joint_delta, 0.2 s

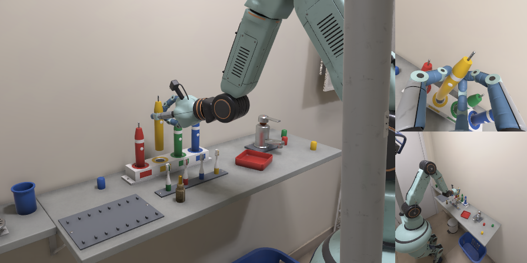R joints -6 22 130 -6 -55 93, 581 88 189, 94 20 -27, 20 -98 -2, 18, tips 0 -28 146, 8 8 142, -7 8 142. Torso joints 277. Base. Camera -253 635 466, 73 -60 -31, -63 -78 1

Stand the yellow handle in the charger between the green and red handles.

R508539491496449490485t500527486i500483495m499483496 B500500500
